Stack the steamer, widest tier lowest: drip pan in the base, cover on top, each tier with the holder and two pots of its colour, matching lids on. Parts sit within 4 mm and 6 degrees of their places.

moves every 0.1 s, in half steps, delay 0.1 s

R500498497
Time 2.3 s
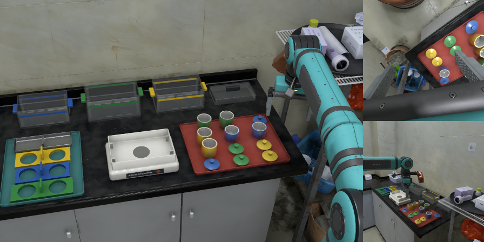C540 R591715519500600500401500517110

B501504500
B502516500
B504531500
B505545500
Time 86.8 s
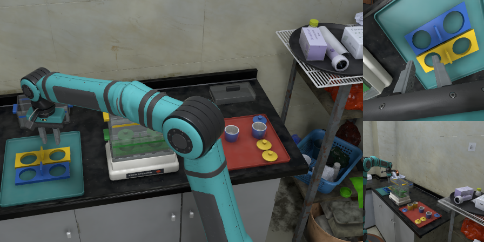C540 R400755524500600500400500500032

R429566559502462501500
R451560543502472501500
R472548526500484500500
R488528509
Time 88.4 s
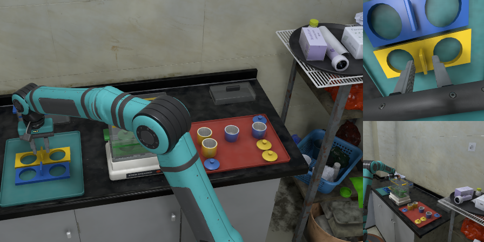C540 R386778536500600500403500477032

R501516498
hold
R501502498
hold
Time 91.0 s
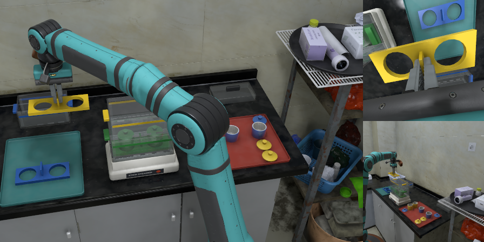C540 R412719537499600500403499477005

R632456498485500496500
R637464499484500495500
R638468498484500495500
R638472498484500495500
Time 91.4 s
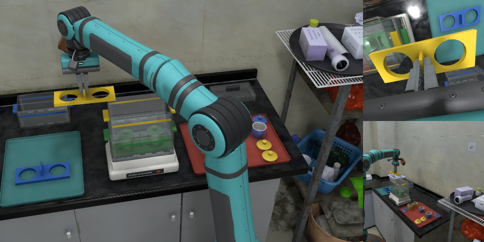C540 R434711537501600492403499477005

R638474498485500496500
R637480499488500496500
R630498502492500497500
R616518501
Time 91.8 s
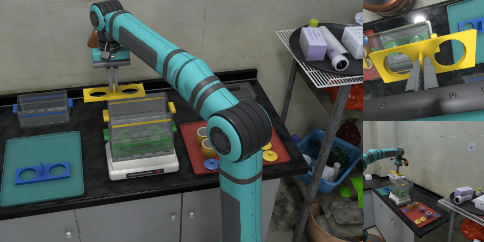C540 R458707537503599483403499478005

R583534501
R548538499
R520528500
R507514498
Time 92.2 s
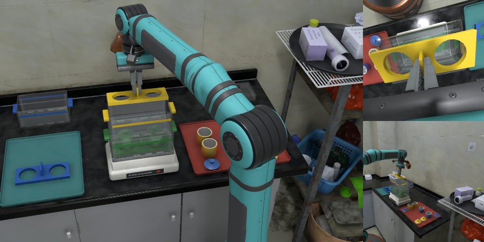C540 R474711538504598481403499478005

hold
hold
hold
R501506498
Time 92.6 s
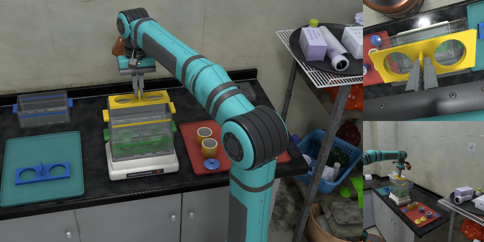C540 R474713538504598482403500477005

R501514498
R501526498
R501530498500498500500
R501528498
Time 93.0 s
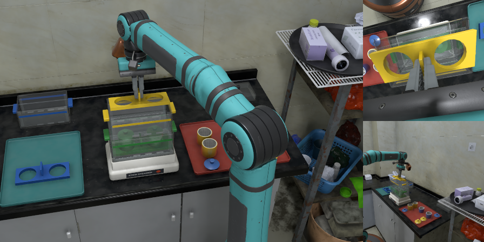C540 R474716538504598481403500478005

R501522498
R500516500506500502500
R500512503515500504500
R501514498524500505500
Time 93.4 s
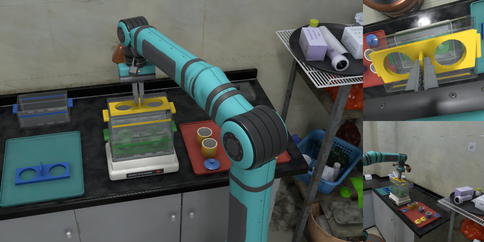C540 R474721538504598482403500477005

R502520494526500505500
R503536492524500505500
R503552492516500505500
R504564495510500503500
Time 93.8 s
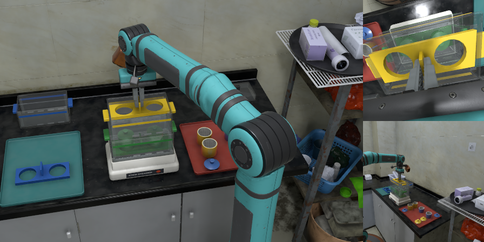C540 R474725538501600496403500477005

R502564497
R502554497
R501542496
R501530496
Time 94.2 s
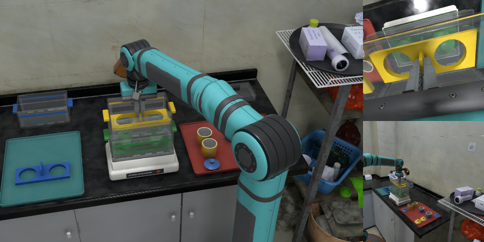C540 R474736538500600500403500477005

R501520498
R501510498
hold
hold
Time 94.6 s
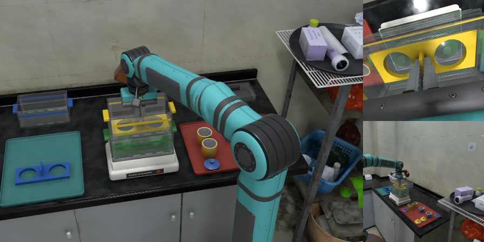C540 R474741538500600500403500477005

R501498498500500500513
hold
hold
hold
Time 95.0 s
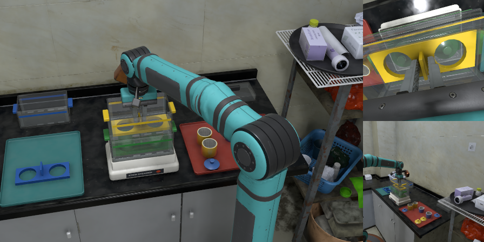C540 R474741538500600500403500477018

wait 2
R502482497
R504460498
R513428500500504500500
R526404502500508500540
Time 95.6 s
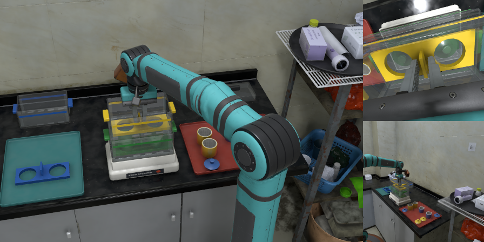C540 R474739538500600500403500477018

R554398506500516500540
R580408511500524500540
R605430515500532500526
R621452517500538500500
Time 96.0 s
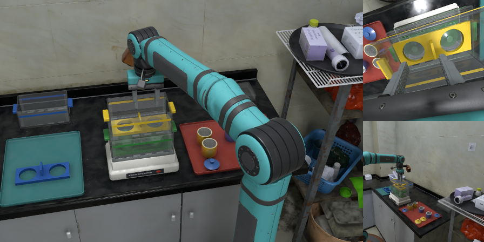C540 R482723539500600500401500485064

R629474519500540500500
R632492518501540498500
R631512520501540498500
R627532519501540498500
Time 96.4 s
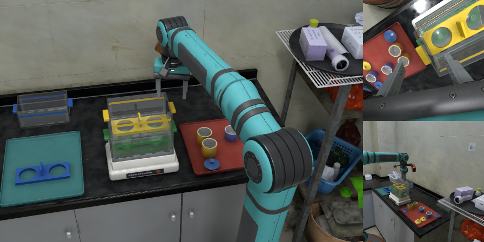C540 R503717543499600499400499508072

R616558516501536498500
R603578514500532497500
R584598512500526497500
R568612510501520498500
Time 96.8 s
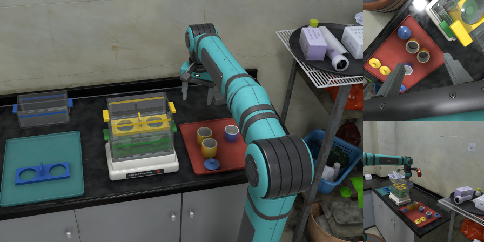C540 R523725546499600500405499530072

R551622506501514498500
R538626504501510498500
R526626502501508498500
R516622499
